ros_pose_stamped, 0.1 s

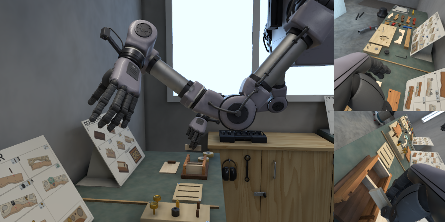R 399 -283 102, 41 4 -91, 2 100 6, 2, tips 15 39 124, 21 57 125, 5 55 125, -12 43 56, -28 40 51. L 572 420 366, 63 13 -77, 49 -84 25, 96, tips 15 12 123, 26 -105 124, 5 -106 125, -16 -106 122, -40 -102 103. Base. Camera 315 1000 439, 16 -98 -13, -99 -16 -2
right_pose: {position: {x: 0.3994, y: -0.2834, z: 0.1024}, orientation: {x: 0.018, y: 0.978, z: 0.024, w: 0.208}}
right_gripper: {position: 0.0018}
right_thumb: {thumb_x: 0.0153, thumb_y: 0.0389, thumb_z: 0.1239}
right_index: {index_x: 0.0213, index_y: 0.0567, index_z: 0.1251}
right_middle: {middle_x: 0.0050, middle_y: 0.0546, middle_z: 0.1254}
right_ring: {ring_x: -0.0118, ring_y: 0.0430, ring_z: 0.0561}
right_little: {little_x: -0.0277, little_y: 0.0397, little_z: 0.0508}
left_pose: {position: {x: 0.5717, y: 0.4200, z: 0.3663}, orientation: {x: 0.897, y: 0.284, z: 0.338, w: 0.034}}
left_gripper: {position: 0.0960}
left_thumb: {thumb_x: 0.0150, thumb_y: 0.0120, thumb_z: 0.1231}
left_index: {index_x: 0.0259, index_y: -0.1054, index_z: 0.1244}
left_middle: {middle_x: 0.0050, middle_y: -0.1062, middle_z: 0.1253}
left_ring: {ring_x: -0.0161, ring_y: -0.1063, ring_z: 0.1217}
left_little: {little_x: -0.0397, little_y: -0.1020, little_z: 0.1032}
base: {forward: 0.0000, left: 0.0000, turn_left: 0.000}

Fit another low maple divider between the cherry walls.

right_pose: {position: {x: 0.3845, y: -0.2883, z: 0.0893}, orientation: {x: 0.003, y: 0.978, z: 0.030, w: 0.204}}
right_gripper: {position: 0.0004}
right_thumb: {thumb_x: 0.0190, thumb_y: 0.0682, thumb_z: 0.1094}
right_index: {index_x: 0.0203, index_y: 0.0409, index_z: 0.1182}
right_middle: {middle_x: 0.0050, middle_y: 0.0401, middle_z: 0.1175}
right_ring: {ring_x: -0.0116, ring_y: 0.0422, ring_z: 0.0557}
right_little: {little_x: -0.0275, little_y: 0.0398, little_z: 0.0507}
left_pose: {position: {x: 0.5717, y: 0.4202, z: 0.3662}, orientation: {x: 0.896, y: 0.284, z: 0.339, w: 0.033}}
base: {forward: -0.0001, left: 0.0001, turn_left: 0.000}
